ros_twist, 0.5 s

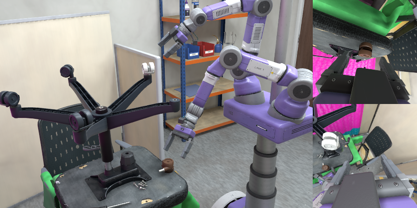R 432 -312 583, 63 -40 -66, -21 -91 36, 94. L 525 -71 151, 67 22 -71, -31 95 0, 94. Camera 1117 932 860, -42 -83 -37, -88 47 -4

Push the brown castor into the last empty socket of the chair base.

right_twist: {linear: {x: 0.000, y: 0.000, z: 0.000}, angular: {x: 0.00, y: 0.00, z: 0.00}}
right_gripper: {position: 0.094}
left_twist: {linear: {x: 0.023, y: 0.011, z: -0.021}, angular: {x: 0.00, y: 0.00, z: 0.02}}
left_gripper: {position: 0.094}
